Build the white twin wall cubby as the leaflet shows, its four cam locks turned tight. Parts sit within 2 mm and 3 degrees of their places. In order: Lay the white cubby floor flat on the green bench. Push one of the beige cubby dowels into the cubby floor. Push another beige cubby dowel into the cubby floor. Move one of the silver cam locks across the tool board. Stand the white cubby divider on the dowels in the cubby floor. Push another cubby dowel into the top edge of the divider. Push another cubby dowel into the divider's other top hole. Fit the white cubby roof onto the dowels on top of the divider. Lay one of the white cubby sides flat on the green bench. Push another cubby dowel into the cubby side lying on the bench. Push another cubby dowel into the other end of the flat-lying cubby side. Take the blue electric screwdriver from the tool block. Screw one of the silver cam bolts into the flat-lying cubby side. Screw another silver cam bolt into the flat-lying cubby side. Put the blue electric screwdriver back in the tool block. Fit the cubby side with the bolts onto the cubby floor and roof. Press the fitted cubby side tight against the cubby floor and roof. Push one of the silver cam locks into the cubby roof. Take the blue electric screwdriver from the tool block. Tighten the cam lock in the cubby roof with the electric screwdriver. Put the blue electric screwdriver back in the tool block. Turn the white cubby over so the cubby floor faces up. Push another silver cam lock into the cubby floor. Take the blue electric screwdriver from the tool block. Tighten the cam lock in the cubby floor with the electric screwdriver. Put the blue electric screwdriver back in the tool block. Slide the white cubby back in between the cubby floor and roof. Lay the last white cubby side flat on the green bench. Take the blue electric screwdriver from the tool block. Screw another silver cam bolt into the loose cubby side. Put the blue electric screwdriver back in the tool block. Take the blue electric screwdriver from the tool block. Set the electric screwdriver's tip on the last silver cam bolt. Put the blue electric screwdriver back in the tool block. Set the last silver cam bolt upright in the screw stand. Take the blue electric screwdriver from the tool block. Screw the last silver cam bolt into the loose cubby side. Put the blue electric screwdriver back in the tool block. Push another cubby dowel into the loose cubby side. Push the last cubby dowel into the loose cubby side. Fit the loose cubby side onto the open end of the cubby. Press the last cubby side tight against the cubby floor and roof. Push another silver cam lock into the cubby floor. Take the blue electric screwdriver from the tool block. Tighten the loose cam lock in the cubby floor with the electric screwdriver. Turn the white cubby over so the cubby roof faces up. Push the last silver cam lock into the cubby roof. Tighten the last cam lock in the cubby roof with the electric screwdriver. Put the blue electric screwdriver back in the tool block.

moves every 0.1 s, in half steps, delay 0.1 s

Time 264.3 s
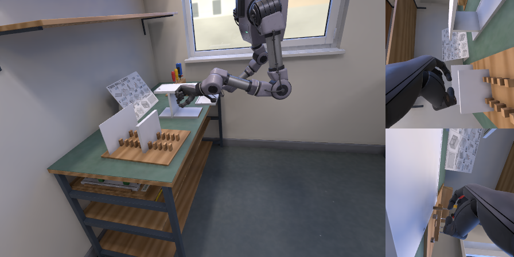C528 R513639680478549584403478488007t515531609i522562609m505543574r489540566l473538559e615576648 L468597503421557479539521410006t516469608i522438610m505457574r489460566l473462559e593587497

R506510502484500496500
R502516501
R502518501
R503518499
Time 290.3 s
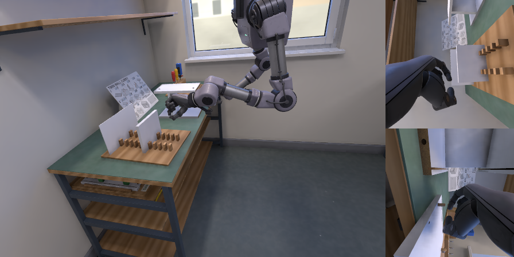C528 R503643637479557579403479490007t516531608i522562610m505544574r489540566l473538559e606579606 L460597469421557479539521410006t516469608i522438610m505457574r489460566l473462559e584587463

R502514501
R503516499
R504518500
R505520498
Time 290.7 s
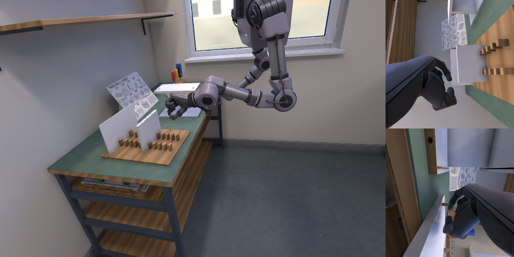C528 R503645637478557579403478490006t516531608i522561608m505544574r489540566l473538559e605579606 L459597470421557479539521410006t516469608i522438610m505457574r489460566l473462559e584587463

R506520496
hold
hold
R500500500
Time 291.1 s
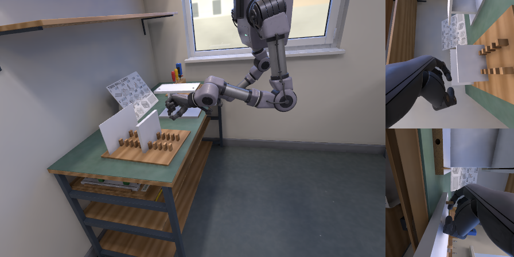C528 R504647637479557579403478490007t516531608i522562610m505544574r489540566l473538559e605580606 L460597469421557479539521410006t516469608i522438610m505457574r489460566l473462559e584588463

R501498498
R498486499
R496470500
R496458500
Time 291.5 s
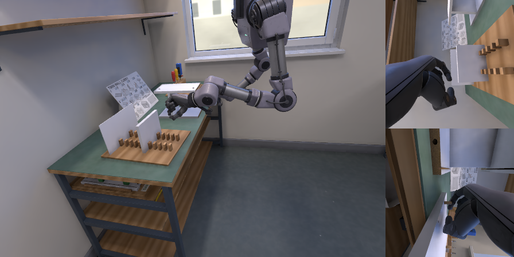C528 R503644637479557579403479490007t516531608i522562610m505544574r489540566l473538559e606579606 L460597469421557479539521410006t516469608i522438610m505457574r489460566l473462559e584587463

R497456501
R500466500
R498480499
hold
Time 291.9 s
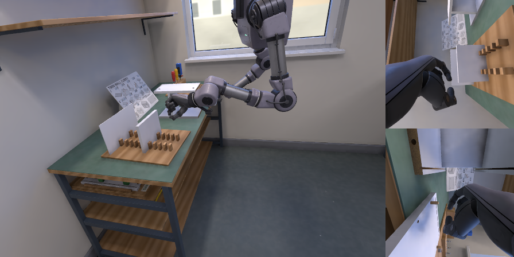C528 R503637637479558579403479490007t516531608i522562610m505544574r489540566l473538559e608578606 L460597469421557479539521410006t516469608i522438610m505457574r489460566l473462559e584587463

R500498500
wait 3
Rt500499501i500501502m500500501
Rt499492508i501510510m500501512r500499505l500500501
Rt499477516i502526516m500511533r500502527l501497514
Rt499465514i503537512m500541547r498529551l499510539
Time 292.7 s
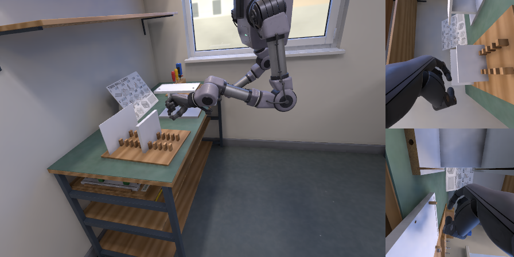C528 R503637637479557579403479490014t515527613i523568617m505543581r489539569l473537560e609578606 L460597469421557479539521410006t516469608i522438610m505457574r489460566l473462559e584587463

Rt501469507i503531504m500554539r496557550l492543547
Rt501479500i502516499m500546518r495558529l487564530
Rt500489499i501507499m500529503r496541506l490551508
Rt500494499r498517498l494527494
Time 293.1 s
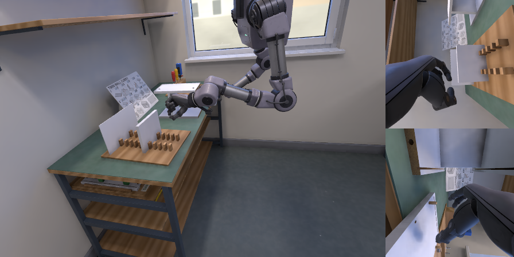C528 R503637637479557579403479490093t515492624i526603625m505597626r485594624l464585609e609578606 L460597469421557479539521410006t516469608i522438610m505457574r489460566l473462559e584587463

Rr499509498l498510495
hold
R492492520495504502500t500508502i500497501m500496500r500498500l501496502
R478476558486514503500t500511502i499494501m500493500r501492500l502493503
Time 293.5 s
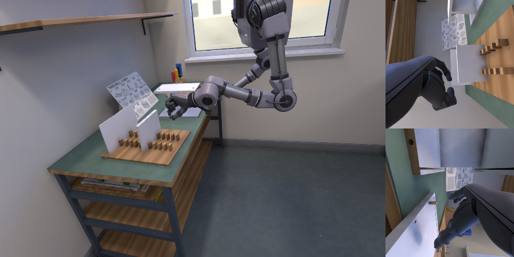C528 R503637637479558579403478490096t515488623i526604625m505606626r484606622l461599605e608577607 L460597469421557479539521410006t516469608i522438610m505457574r489460566l473462559e584587463

R465464585477518503500t500511501i499491500m500490500r501489500l502491504
R458462586472518504500t500509500i499491500m500489500r501489500
R457464578470516500500t500509500m500489500r501490500l500498501
R459468563468512498500t500503500i500495499m500495500r500495500l501497501
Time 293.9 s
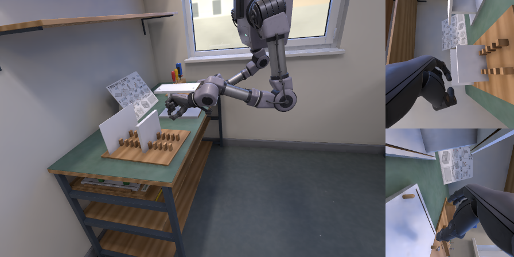C528 R495630654487571570403476506077t515501625i525592626m505594626r485594622l463589609e601576622 L460597470421557479539521410006t516469608i522438610m505457574r489460566l473462559e584587463

R458470550467508495500t500504500i500498500m500496500r500495500
R458472533466504494500i500497500m500497500
R459474516466498493500t500499500i500501500m500499500l500499500
R462474504467494491500t500509500i500495500m500497500
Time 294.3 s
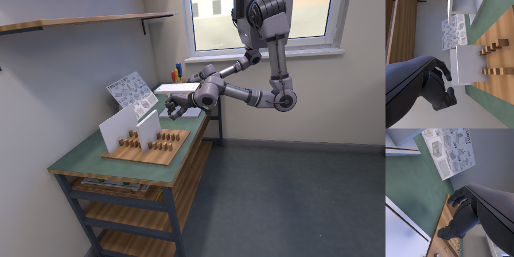C528 R487625662493586550403483516067t516506625i524589626m505588626r486588622l464587610e592570637 L460597469421557479539521410006t516469608i522438610m505457574r489460566l473462559e584587463

R466476493468492489500t500499500i500501500m500499500
R468476483468490489500t500501500i500498500
R474476474470486488500t500509499i500495499m500497499
R480474466470484488500t500499500i500501500m500500499
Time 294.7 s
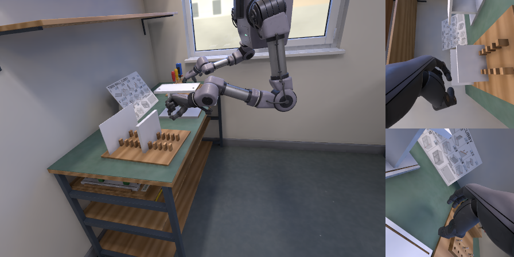C528 R480620659498596528401494512065t515507625i524588626m505587626r486587622l464587610e585563648 L460597469421557479539521410006t516469608i522438610m505457574r489460566l473462559e584587463

R486474462471484486500t500499500i500501500
R488472456471482486500t500494500i500502500m500502501
R483470467477482488500
R477470488484488491500
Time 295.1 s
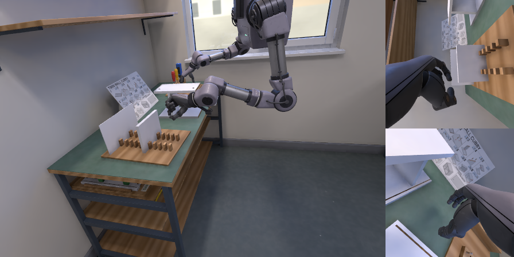C528 R477614650505599509400505499064t515508625i524587626m505587625r486587622l464587610e579555656 L460597469421557479539521410006t516469608i522438610m505457574r489460566l473462559e584587463

R460470518491496496500
R444474546499502502500
R435472564505506504500
R432468569505508504500
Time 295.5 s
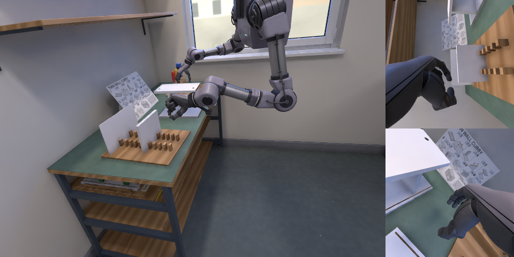C528 R467608655507600505400507496065t515507625i524587625m505587626r486587622l464587610e568556656 L460597469421557479539521410006t516469608i522438610m505457574r489460566l473462559e584588463

R432464569505506504500
R432462565503506503500
R430454560500506504500
R428448553498504506500
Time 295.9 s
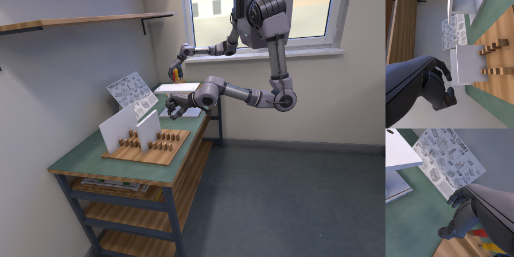C528 R452600669505600506400505501065t515507625i524587625m505587626r486587622l464587610e552558653 L460597469421557479539521410006t516469608i522438610m505457574r489460566l473462559e585588463

R428444548496502505500
R428438539491498505500
R444450526494498504500
R471474512497498503500
